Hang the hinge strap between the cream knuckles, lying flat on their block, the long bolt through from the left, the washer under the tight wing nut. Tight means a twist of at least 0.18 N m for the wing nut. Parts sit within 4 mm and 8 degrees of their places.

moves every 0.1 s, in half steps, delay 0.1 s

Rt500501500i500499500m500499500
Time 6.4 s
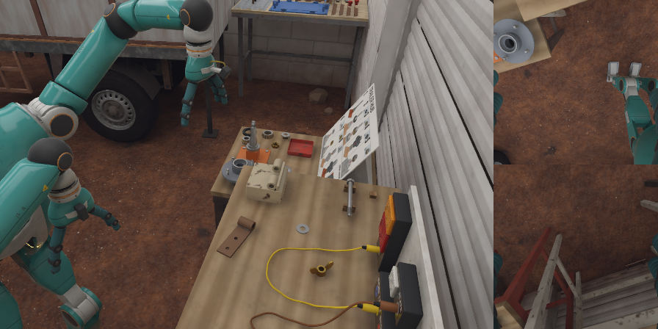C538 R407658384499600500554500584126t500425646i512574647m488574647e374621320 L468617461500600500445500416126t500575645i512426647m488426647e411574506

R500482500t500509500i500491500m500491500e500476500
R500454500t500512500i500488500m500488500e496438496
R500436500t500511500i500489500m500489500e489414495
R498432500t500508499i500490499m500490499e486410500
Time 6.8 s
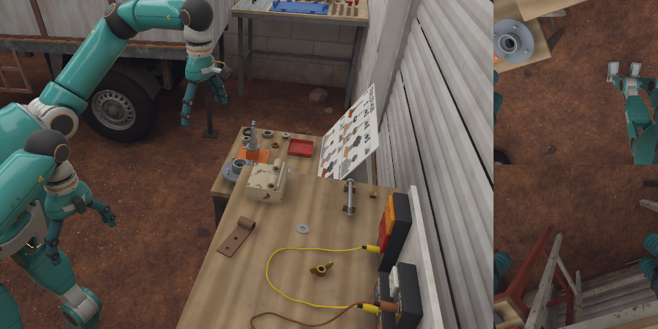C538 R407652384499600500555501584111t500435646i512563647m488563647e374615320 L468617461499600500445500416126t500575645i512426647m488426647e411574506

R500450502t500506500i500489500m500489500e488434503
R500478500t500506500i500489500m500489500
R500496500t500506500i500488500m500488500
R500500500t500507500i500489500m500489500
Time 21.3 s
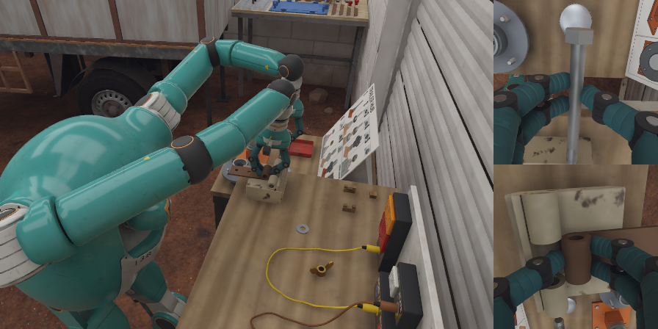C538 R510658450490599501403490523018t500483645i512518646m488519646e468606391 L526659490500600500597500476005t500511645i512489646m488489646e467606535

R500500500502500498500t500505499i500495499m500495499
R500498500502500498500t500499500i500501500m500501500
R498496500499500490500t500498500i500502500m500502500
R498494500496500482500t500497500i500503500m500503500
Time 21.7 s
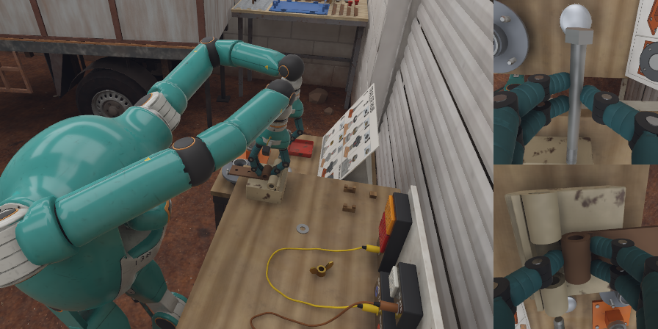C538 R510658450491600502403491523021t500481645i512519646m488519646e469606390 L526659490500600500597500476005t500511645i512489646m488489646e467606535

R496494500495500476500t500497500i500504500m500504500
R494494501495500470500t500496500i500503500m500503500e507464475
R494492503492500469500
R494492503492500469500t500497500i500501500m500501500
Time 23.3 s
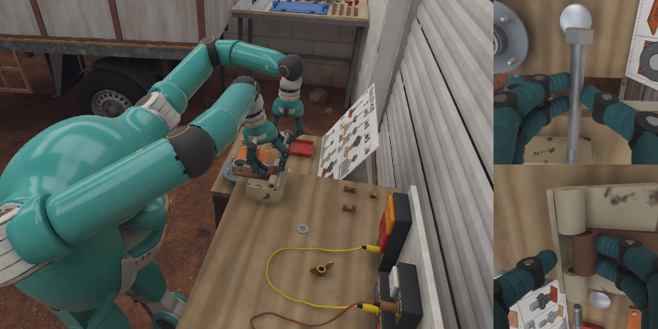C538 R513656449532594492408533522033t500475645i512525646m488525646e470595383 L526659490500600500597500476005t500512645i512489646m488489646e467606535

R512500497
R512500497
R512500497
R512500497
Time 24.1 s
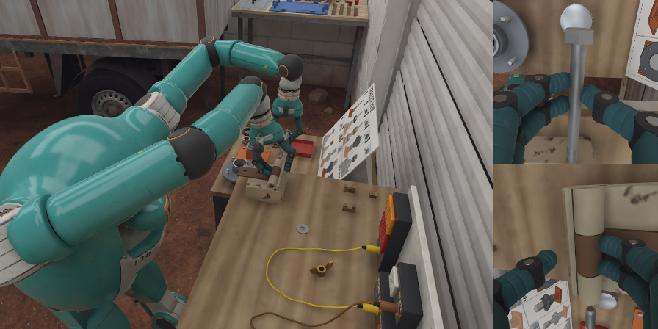C538 R517655448532595492408532521036t500475645i512528647m488528647e471596383 L526659490500600500597500476005t500512645i512489646m488489646e467606535

Ri500495500m500495500
Ri500495500
Rm500496499
Rm500496499
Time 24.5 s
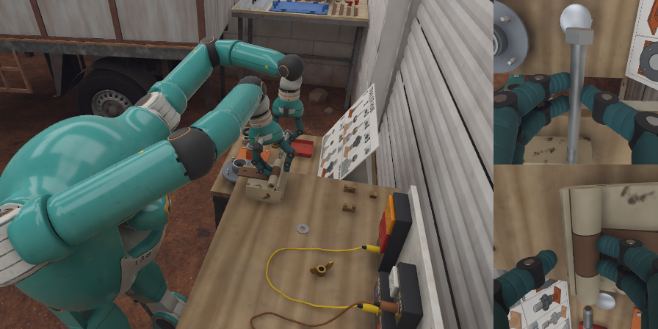C538 R516656448531595492408532521033t500475645i512525647m488525647e471596383 L526659490500600500597500476005t500512645i512489646m488489646e467606535

Ri500496499m500496499
R502486496502508500500 L499500494498500500500
R497466494504520502500i500495499m500496499 L496500484496498500500
R490454479507538507500i500496499 L494500481
R481452456508554513500i500501500m500501500 L494500483
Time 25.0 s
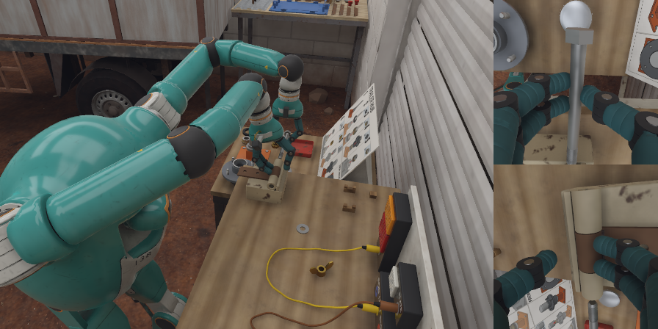C538 R516652448530595492409531528030t500475645i512522647m488523646e470595383 L525659488500600499597500477005t500512645i512489646m488489646e467606535

R479456438510562515500i500503500m500502500 L496500482
R480464430510562513500m500503500e513474438 L496500482
R483474436510556513500e511476440 L496500480
R486478447507546511500 L496498478
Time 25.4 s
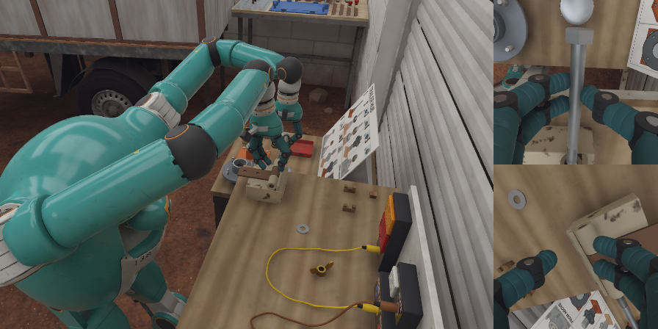C538 R511642434515598488431519570032t500475645i512524647m488524646e473588370 L524659484500600498597500477005t500512645i512489646m488489646e469605534

R490486467503528508500 L493498477
L493500473
L492500469
R500500502500500500500 L492498469
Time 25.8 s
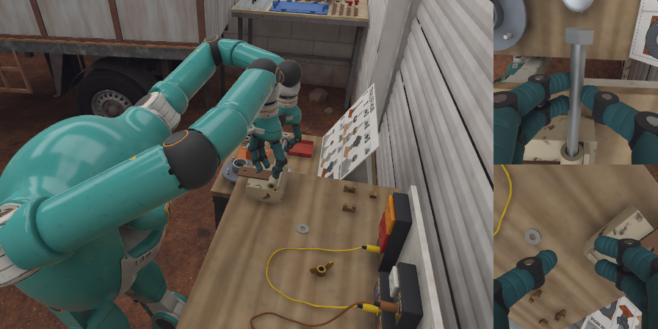C538 R509640428509599489444514581032t500475645i512524647m488525646e473587366 L523659479500600498597500477005t500512645i512489646m488489646e471604533

R500500500 L492498469
L493500471
L493500475
L496498478
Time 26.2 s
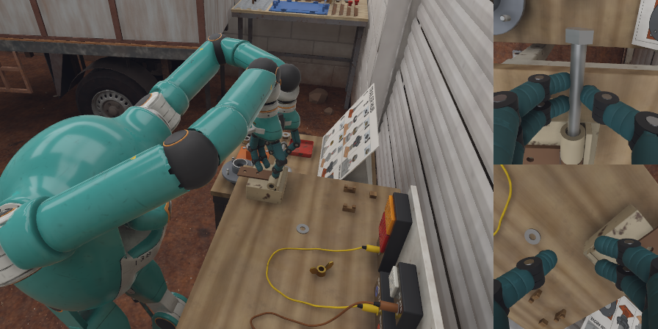C538 R509640428509599489444514582032t500475645i512524647m488525646e473587367 L521659472500600498597500477005t500512645i512489646m488489646e474601530

L496498486
hold
hold
hold
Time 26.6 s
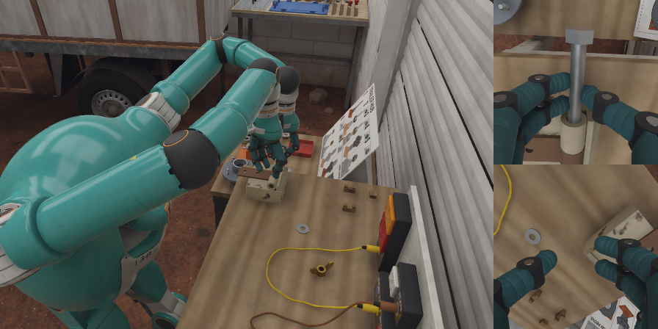C538 R509640428509599489444514582032t500475645i512524647m488525646e473587367 L521659469500600498597500477005t500512645i512489646m488489646e475601529

Rt500496502i500504502m500504502
Rt500482504i500518504m500517504 L500500500
Rt500467504i500530503m500532504
Rt500461500i500541499m500537500
Rt500469496m500533496
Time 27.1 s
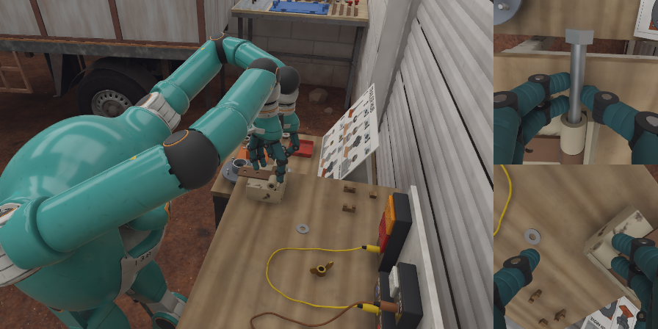C538 R509640428509599489444514581078t500451650i512546651m488547651e473587367 L521659469500600498597500477005t500512645i512489646m488489646e475601529

Rt500482496i500521496m500521496
Rt500489496
Rt500494498
Ri500502499
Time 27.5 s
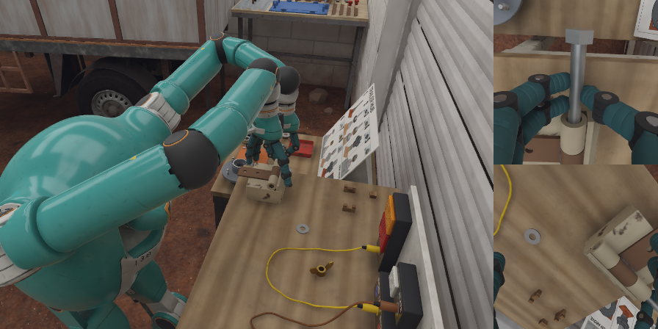C538 R509640428509599489444514581126t500425645i512573647m488574647e473587367 L521659469500600498597500477005t500512645i512489646m488489646e475601529

Rt500502500i500499500m500498500 L500500500t500482491i500516493m500517492
R506502495500508500500t500512501i500491500m500490500 Lt500492497i500507497m500508497
R513502490502518500500t500513501i500488500m500488500 L500498502t500501500i500499500m500499500
R520504484504528500500t500511499i500489499m500490499 Lt500502500i500498500m500498500
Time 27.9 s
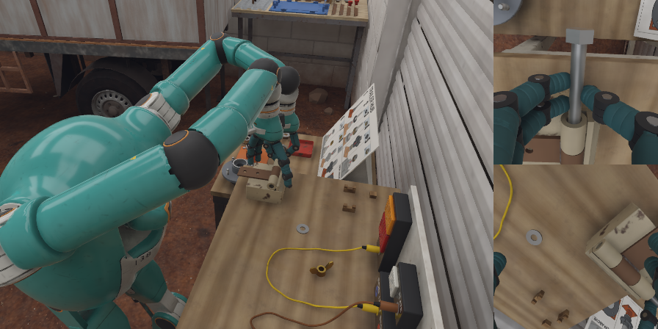C538 R511640427508599489449514585114t500434646i512565647m488565647e474588366 L521659469500600498597500477007t500513645i512488646m488488647e475601529

R526504479504536500500t500507499i500490499m500490499 Lt500502500i500497500m500497500
R530506478504542500500t500506499i500489499m500490499 Lt500503500i500497500m500497500
R530508478504542500500t500505500i500488500m500489500 Lt500509500i500491500m500491500
R528510479504542500500t500506500i500487498m500488500e503504494 L503502506t500510500i500489500m500489500
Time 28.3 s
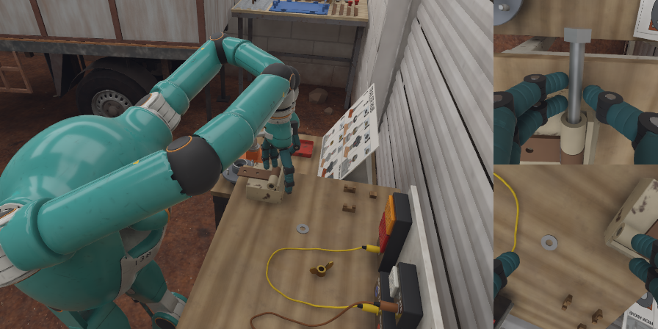C538 R517641423505599490477511597092t500443645i512552646m488553646e475590365 L521659469500600498597500477016t500517645i512484647m488484647e475601529

R528510479504542500500t500507500i500487493m500487495e501502494 L503502512t500508500i500491500
R526512479504542500500t500508500i500487488m500488491 L504502520496506500500t500505500
R526516481504540500500t500509500i500487487m500487485 L507502525490510501500
R524520481504540498500t500509497i500489491m500489489 L507502525486512502500
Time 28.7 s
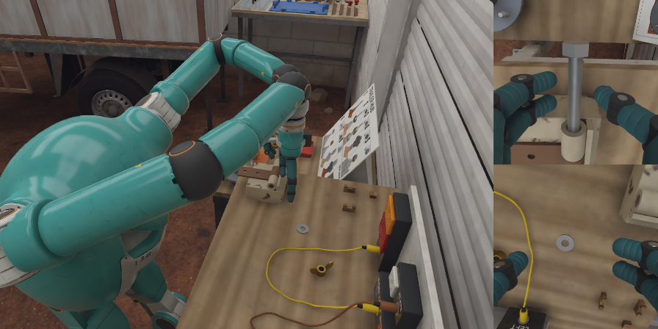C538 R522644418502600491508508599066t500451645i512534635m488536638e476592364 L522659473499600495596499473033t500526645i512475647m488475647e472603532

R522524483504542498500t500509493i500497496m500490493 L506500521486516500500
R520526484504542500500t500509489i500498499m500497498 L506500519484518500500
R519526486504540500500t500512487i500497499m500497499 L506502519484516500500
R517530488504540500500t500511490 L504502520484516502500
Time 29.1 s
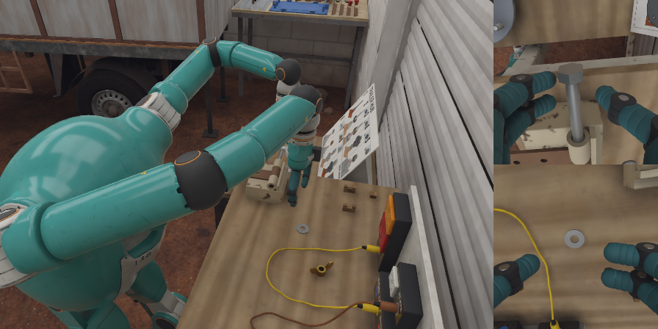C538 R526649415501600493535506593049t500462637i512529631m488528631e477594362 L523659477498599484593496463034t500526645i512475647m488475647e469606534

R515530488504542500500t500508495i500499499e505510489 L506502519484516502500e483506510
R513532488504542500500t500499504i500496499m500495499 L506500519484516500500
R511532491506542499500t500495503i500499500m500499500 L504500520484516500500
R509536493506542499500t500502499 L504502516486514502500
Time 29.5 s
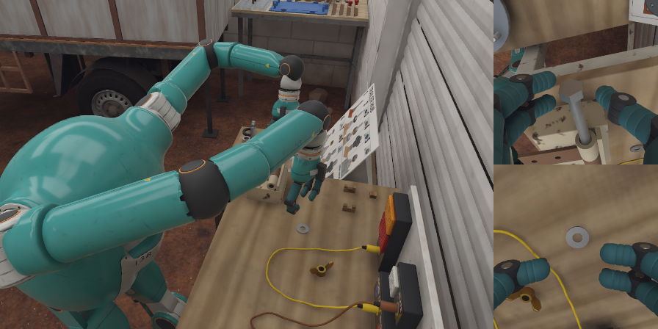C538 R530657412500600497566503575039t500468633i512525630m488525630e479599360 L524660482494596471587491452034t500526645i512475647m488475647e464609537

R509534493504540498500 L506502513490512501500
R507530493502536500500 L503500508494508499500
R506524495502530500500
R504516498502518500500
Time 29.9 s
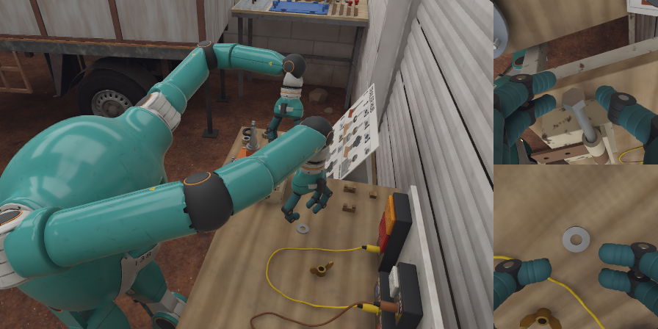C538 R531664411500600499584501554036t500473630i512525630m488526631e480602357 L525660483492594467584488447034t500526645i512475647m488475647e463610537

hold
hold
hold
R498516502 L500502504500500502500t500495500i500506500m500506500
R498534502e500510496 Lt500494500i500505500m500505500
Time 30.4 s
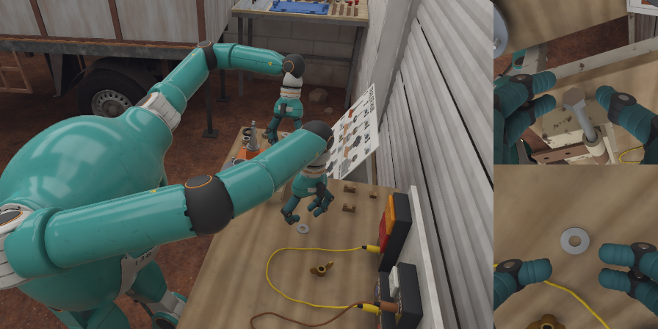C538 R532665411500600500585500552036t500473630i512525630m488526631e480603357 L525660483492594467584488447034t500526645i512475647m488475647e463610537

R498544500502500500500 L502502502t500494499i500505499m500505499
R498542500 Lt500498500i500503500m500503500
R498536500 L500500500t500496500i500505500m500505500
R500524500
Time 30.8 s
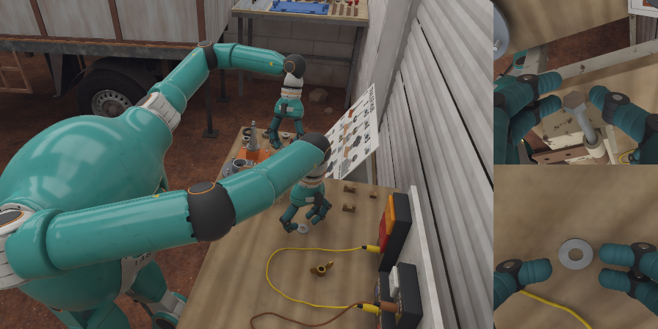C538 R531673411500600501585500552036t500473630i512526630m488526631e481606356 L525660484492594467584489447023t500520645i512480646m488480646e464610537

R500512500 Lt500496500i500504500m500505500
Lt500495498i500505498m500505498
Lt500487495i500510496m500511496
Lt500492497i500506498m500507497
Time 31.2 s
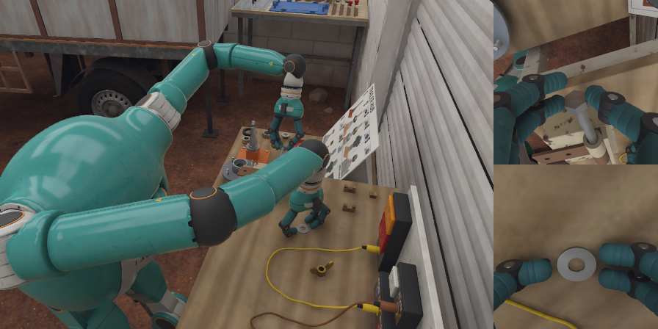C538 R531676411500600501585500552035t500473629i512526630m488526631e481608356 L525660484492594467584489447013t500516645i512486646m488485646e464610537

Rt500503500i500496500m500496500 Lt500493497i500504499m500508497
Rt500504500i500495500m500495500 Lt500495498
R502502500t500504500m500495500 Lt500494498i500501500m500510497
Rt500503500i500495500m500495500
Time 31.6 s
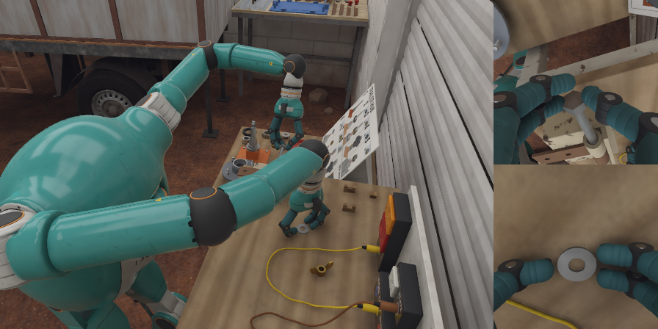C538 R531676411500600501585500552031t500475629i512523630m488523631e481608356 L525660484492594467584489447009t500514644i512492644m488484646e464610537

R500502500t500503500i500495500m500495500
Ri500495500m500495500 Lt500495498m500509497
R500504500t500501500i500495500m500498500
Rt500500499i500499499m500499499 Lt500496499i500499501
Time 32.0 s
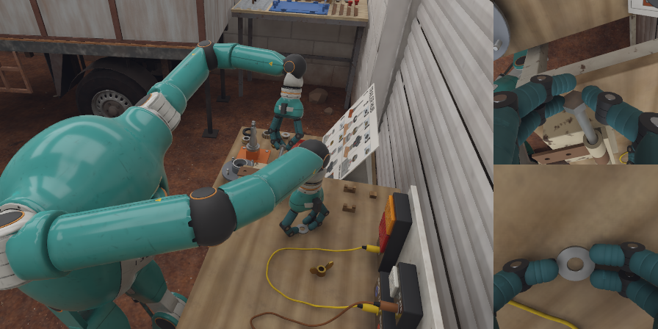C538 R531676411500600501585500552023t500478629i512518631m488518631e481608356 L525660484492594467584489447008t500514644i512492644m488484647e464610537

R500504500t500502498i500498498m500498498 Lm500508498
R500502500t500503499
Rt500504499i500497499m500496499 Lm500507498
Lt500496499i500499500m500506498
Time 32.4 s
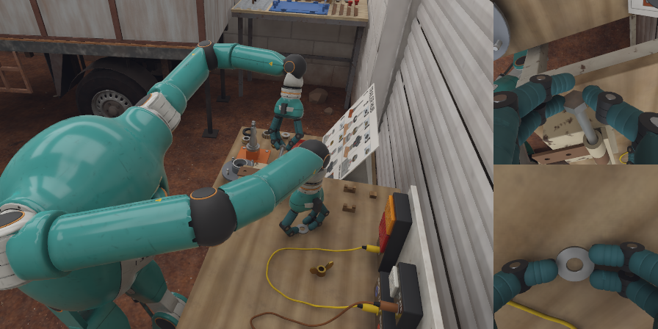C538 R531676411500600501585500552023t500478629i512518630m488518630e481608356 L525660484492594467584489447009t500514645i512491645m488484647e464610537

Lt500498499i500498500
Lt500499500i500498501m500505499
Li500498501m500504499
Lm500505499
R500496500 L497500492m500504498
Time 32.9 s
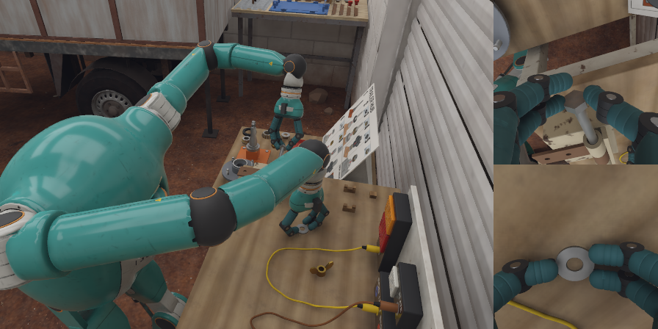C538 R531676411500600501585500552023t500478629i512518630m488518630e481608356 L525660484492594467584489447012t500515645i512489646m488484647e464610537

R500486500 L496498484t500499500i500499501m500504499
R500474500 L496496478i500498501m500503499
R500462500502500500500 L493498473
R500450498514506502500 L493498471t500499499m500502499
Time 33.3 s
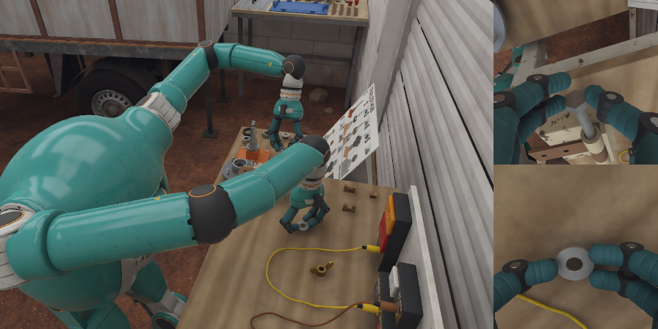C538 R531671411500600501585499552023t500477629i512518630m488518631e480606356 L524660479492594467584489447013t500516646i512488646m488485647e465610537

R498442496531516505500 L493500471i500499500
R488442497547522507500 L493500471
R476446501557526510500e491502382 L495498470
R462460506562528511500 L495498470498500500500t500496499i500502499m500505499
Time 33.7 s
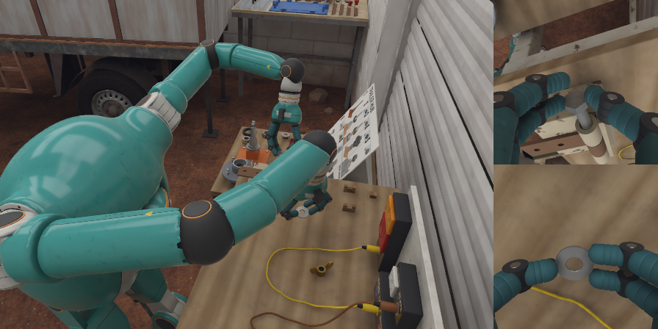C538 R529660412498596527591491540023t500477629i512518630m488518631e480604343 L522659474492594467584489447013t500516645i512487647m488485647e466609536

R449478512562528511500 L493500471t500495498i500503498m500506498
R441494515562530511500 L493500475t500494498i500503499
R440504517562530511500 L493500477t500496499
R444512522561528509500e460576412 L496500482
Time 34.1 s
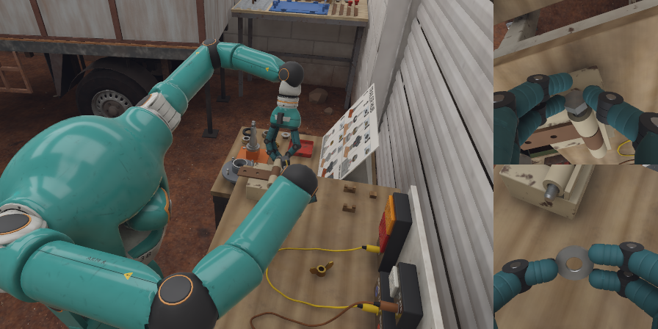C538 R516655416504571571599486509023t500477629i512518630m488518631e473615312 L521659467492594466584488447011t500515645i512490645m488485647e468607534

R455516527561528509500e462582434 L497500488
R471522529562528511500e467596455 Lt500497499i500499500m500505498
R487526530559526509500e471604477 Lt500499500m500504499
R497520525545520507500e481582496 Li500498501
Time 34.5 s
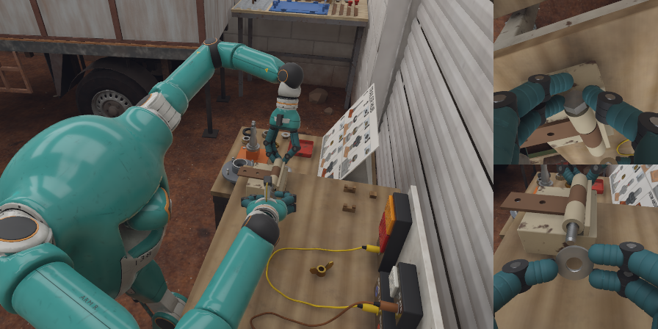C538 R510659423518534592598496483023t500477629i512518630m488518631e466634302 L521659466492594466584489448011t500514645i512489645m488484647e469607534

R500516520527512503500e491554507 Lt500501500m500504499
R501510512512506501500e497530506
Re500510502 Li500499500m500504499
Li500499500
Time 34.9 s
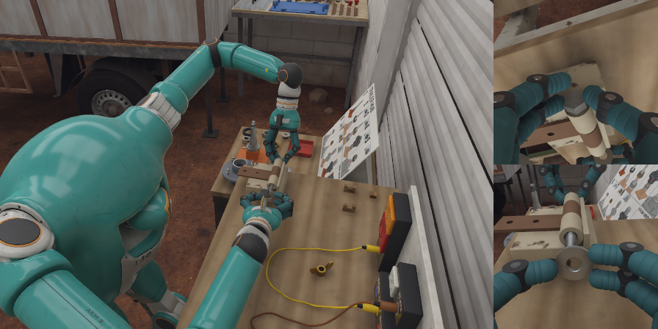C538 R510660426523522595597500477023t500477629i512518630m488518631e465642303 L521659466492594466584489448012t500515645i512488646m488484647e469607534

Lm500505498
Re500496502 Lt500498500i500501500m500506498
Re504484502
R500500500e508470501 Lt500497499i500502499m500506498
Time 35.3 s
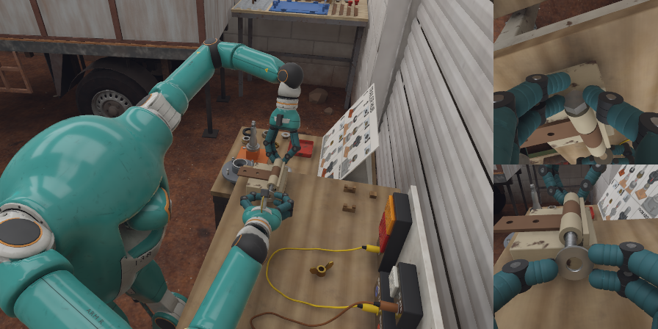C538 R510660426523522595597500477023t500477629i512518630m488518631e465641303 L521659466492594466584489448012t500515645i512488646m488484647e469607534

Re508468501
Re506474501 Lt500499500m500505499
R500500498500498500500e506480501 Li500499500
Re506482501
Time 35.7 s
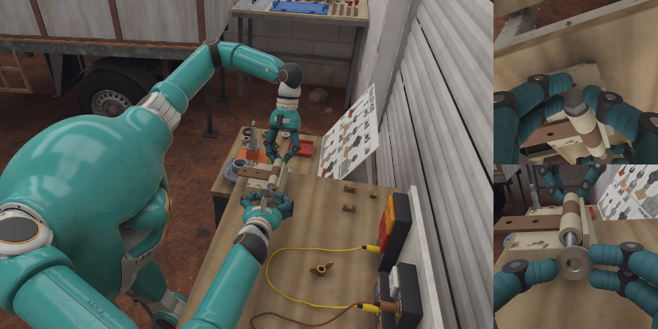C538 R511661426522522595597500477023t500477629i512518630m488518631e467634303 L521659466492594466584489448011t500514645i512489645m488484647e469607534

Lm500505498
R498498500e502486502 Lt500501500
Re502484502 Lm500504498
Li500499501m500504499
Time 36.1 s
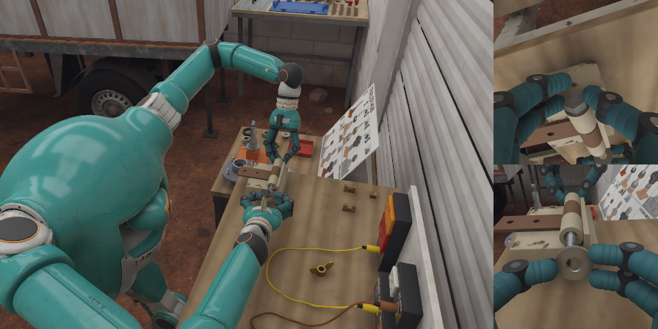C538 R510660426522523595597500478023t500477629i512518630m488518631e468631303 L521659466492594466584489448011t500515645i512488645m488484647e469607534

Lt500499500i500500501m500505498
Re502494502 Lt500497500i500502500m500507498
Lt500497499
Lm500506498
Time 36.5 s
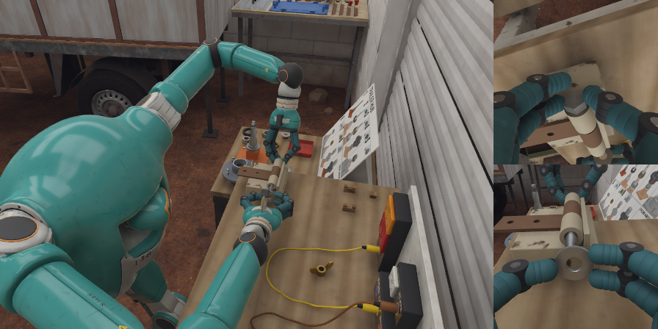C538 R511660426522523595597500477023t500477629i512518630m488518631e468630303 L521659466492594466584489448011t500514645i512489646m488484647e469607534

Lt500499500i500500499
Lt500500501i500499500m500505498
R498500502 Lt500495499i500502499m500509497
R495500511502502500500 Lt500487495i500508497m500515494
